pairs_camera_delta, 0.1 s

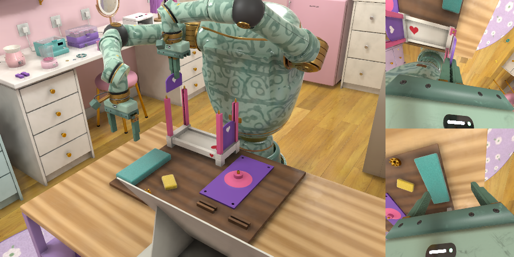R -225 13 1212, 4 87 49, -79 -27 55, 98. L -61 -189 1285, 5 87 49, -79 -26 55, 3. Base. Camera 1501, -5 -87 -49

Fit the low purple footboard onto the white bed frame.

R: position x=+0 y=+0 z=+0 | L: position x=+2 y=+5 z=+2 grip=-3 | base forward=+0 left=+0 turn_left=+0.0
